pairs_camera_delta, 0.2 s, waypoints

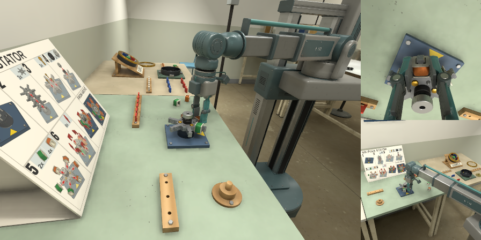R 63 -9 657, -7 88 46, 61 41 -68, 25. Camera 1204, 7 -88 -47

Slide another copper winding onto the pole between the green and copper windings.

position x=-4 y=+2 z=-4 grip=-25
